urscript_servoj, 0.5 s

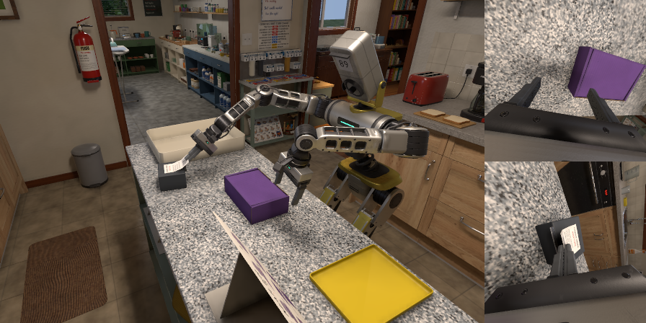R joints 106 33 -122 65 -109 34 -30, 727 -276 953, 79 -3 -61, 60 -13 79, 0. L joints 116 35 -111 72 -59 80 33, 547 185 999, 7 -24 -97, 0 -97 24, 90. Torso joints 332. Base. Camera 1037 826 1529, -41 -78 -47, -89 46 -1
servoj([1.8450, 0.5835, -2.1251, 1.1369, -1.9010, 0.5873, -0.5282]) # right
rq_move(254) # right
servoj([2.0179, 0.6140, -1.9425, 1.2641, -1.0297, 1.3942, 0.5779]) # left
rq_move(47) # left
set_torso([0.332])
set_base([0.000, 0.000, 0.0000])

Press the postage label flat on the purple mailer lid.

servoj([1.8966, 0.5562, -2.1140, 1.0687, -1.7581, 0.6261, -0.6682]) # right
rq_move(255) # right
servoj([2.0190, 0.6144, -1.9423, 1.2642, -1.0292, 1.3952, 0.5780]) # left
set_base([0.000, 0.000, -0.0001])
